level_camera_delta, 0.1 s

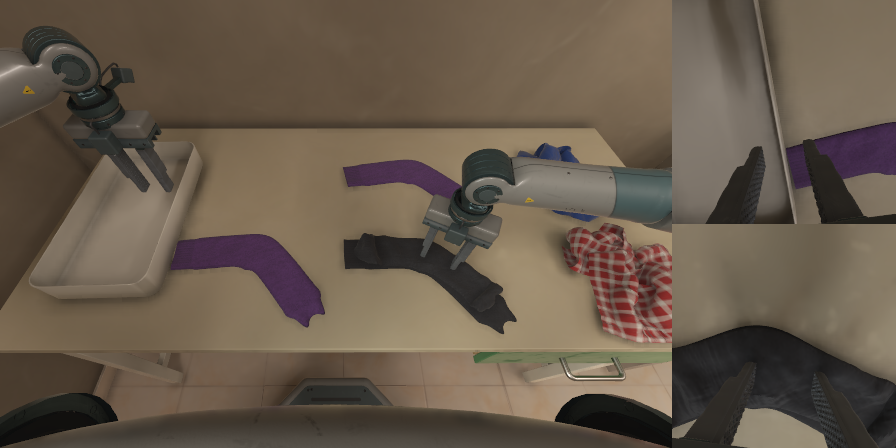R 240 597 324, 0 100 -1, 88 -1 -47, 59. L -387 467 428, 0 100 0, 100 0 0, 41. Base. Head 0 55. Camera 1423, 0 82 57, 100 0 0

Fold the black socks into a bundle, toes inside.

R500502500 L490500502500500501500 B500500500 E501500
